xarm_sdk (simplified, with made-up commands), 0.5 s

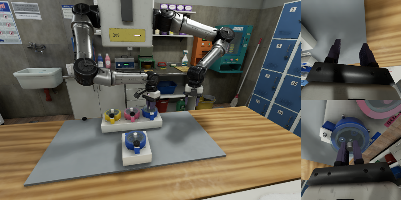R 270 113 119, 0 0 -100, -79 -62 0, 14. L 315 348 150, 0 0 -100, 42 91 0, 50. Base. Camera 1000 -38 504, -89 18 -42, 19 98 2
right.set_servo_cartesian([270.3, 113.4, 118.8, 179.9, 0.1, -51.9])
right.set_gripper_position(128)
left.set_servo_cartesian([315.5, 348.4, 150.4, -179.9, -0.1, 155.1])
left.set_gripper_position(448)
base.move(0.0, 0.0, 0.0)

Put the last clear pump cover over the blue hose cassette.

right.set_servo_cartesian([269.1, 114.5, 116.5, 180.0, 0.1, -52.1])
right.set_gripper_position(0)
left.set_servo_cartesian([315.4, 348.4, 150.3, -179.9, -0.1, 155.1])
base.move(0.0, 0.1, 0.0)
